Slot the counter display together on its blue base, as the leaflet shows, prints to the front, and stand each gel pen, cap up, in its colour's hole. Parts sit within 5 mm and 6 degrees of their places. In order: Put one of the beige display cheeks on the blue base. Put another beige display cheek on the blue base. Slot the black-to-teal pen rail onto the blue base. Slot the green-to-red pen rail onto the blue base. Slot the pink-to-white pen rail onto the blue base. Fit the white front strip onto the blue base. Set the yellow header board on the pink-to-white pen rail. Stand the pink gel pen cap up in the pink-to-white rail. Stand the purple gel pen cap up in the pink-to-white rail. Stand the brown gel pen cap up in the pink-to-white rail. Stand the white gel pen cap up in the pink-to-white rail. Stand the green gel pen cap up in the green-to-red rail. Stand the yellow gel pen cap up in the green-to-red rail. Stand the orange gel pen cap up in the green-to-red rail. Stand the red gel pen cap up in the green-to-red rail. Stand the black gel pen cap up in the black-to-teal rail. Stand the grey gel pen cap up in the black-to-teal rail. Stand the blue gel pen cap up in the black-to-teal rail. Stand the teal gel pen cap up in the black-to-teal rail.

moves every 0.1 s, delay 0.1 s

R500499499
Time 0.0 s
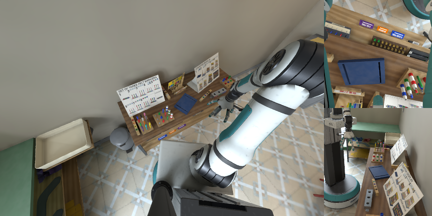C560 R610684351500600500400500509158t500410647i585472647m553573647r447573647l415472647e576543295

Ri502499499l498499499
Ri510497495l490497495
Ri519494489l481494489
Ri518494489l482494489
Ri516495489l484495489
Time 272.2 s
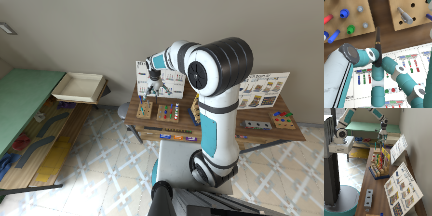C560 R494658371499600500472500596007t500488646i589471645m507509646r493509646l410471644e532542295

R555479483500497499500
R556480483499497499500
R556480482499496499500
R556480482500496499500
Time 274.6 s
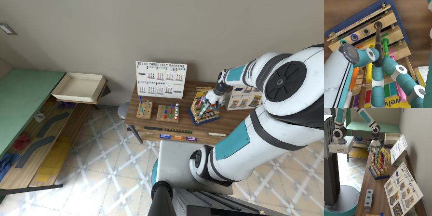C560 R580660346500600500456500590007t500488646i589471645m507509646r493509646l411471645e557531271

Rt500510494m495493496r506494496
hold
hold
R501500499500499500500
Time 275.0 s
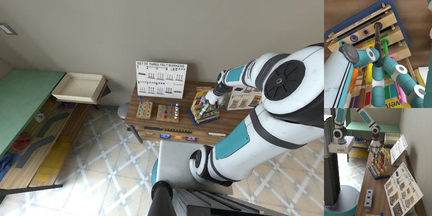C560 R580661346500600500456500590007t500489646i589471645m507509647r494510646l411471645e557531272

hold
R500502498
R500504499
R500505499
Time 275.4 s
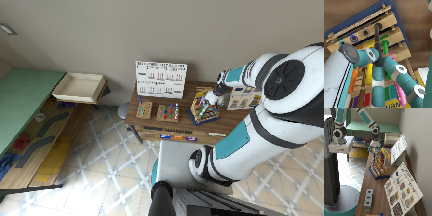C560 R580661345500600500455500589007t500489646i589471645m507509647r494510646l411471645e557532272

R500505499
R500505499
R501505499
R501499499
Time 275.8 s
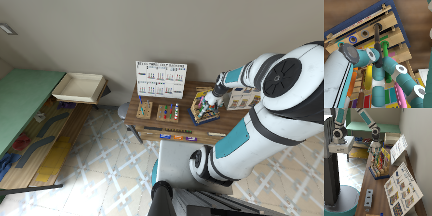C560 R580663346500600500455500589007t500489645i589471645m507509647r494510646l411471645e558532274

hold
Rt500508495m494492494r505492495
hold
hold
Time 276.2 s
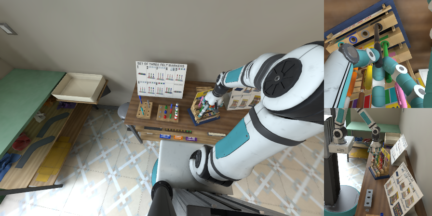C560 R580663345500600500455500589007t500489645i589471645m507509647r494510646l411471645e558532274

hold
R500496499
R500493498
R501493498503500501500
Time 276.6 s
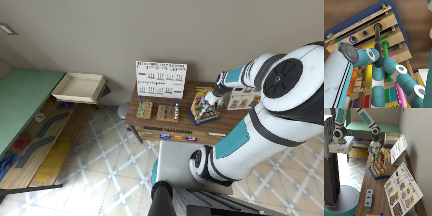C560 R580662345500600500455500589007t500489645i589471645m507509646r494509646l411471645e558532273

R501495498505500502500
R501497498
R501498499
R501499499501500500500
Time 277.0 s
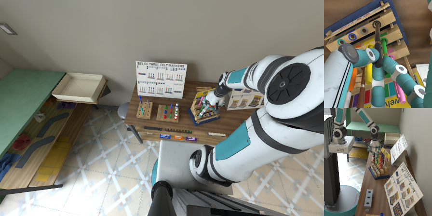C560 R580660345498600504455496589007t500489645i589471645m507509646r494509646l411471645e557531270

hold
hold
hold
R500501500499500499500
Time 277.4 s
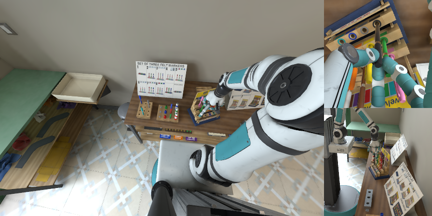C560 R580660345498600505455495589007t500489645i589471645m507509646r494509646l411471645e557531269

R499502500
R499504500
R500505499
R501505499500501500500
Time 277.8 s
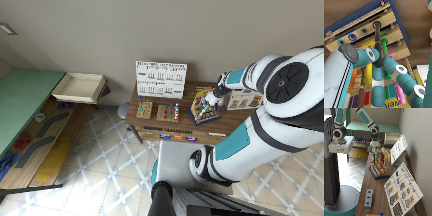C560 R580662345499600504455496589007t500489645i589471645m507509646r494509646l411471645e557531270

R501505499
R500505499500500500500
R500505499
R501505499
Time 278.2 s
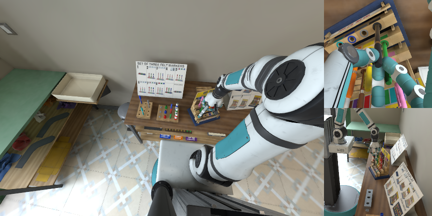C560 R580664345499600504455496589007t500489645i589471645m507509646r494509646l411471645e557532272

R501505499
R500505499
R500505499
R501505499
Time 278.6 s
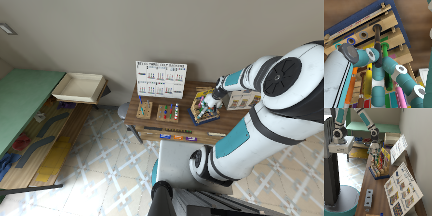C560 R580666345499600504455496589007t500489645i589471645m507509646r494509646l411471645e558532274

R501505499
R500505500
R500505500
hold
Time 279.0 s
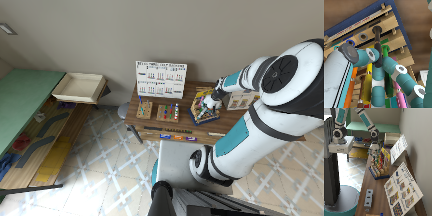C560 R580669345499600504455496589007t500489645i589471645m507509646r494509646l411471645e559532276

Rt501508496m494493495r505492494
hold
hold
Rt500505497m496496497r503496497
